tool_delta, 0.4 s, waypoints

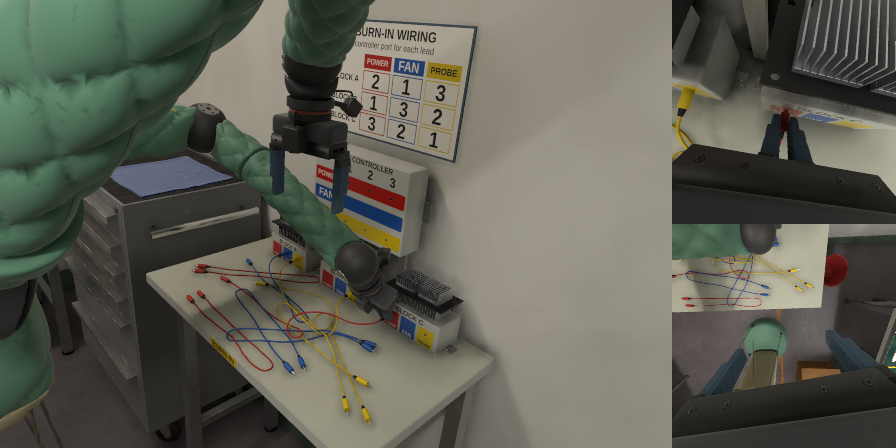R -30 256 715, 0 100 0, 81 0 -59, 110. L 158 631 964, 41 83 38, 68 0 -73, 11. Base. Camera 1476, 2 39 92, 100 -6 0

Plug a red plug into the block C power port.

R501501501500500500500 L506499505500501500489 B500500500
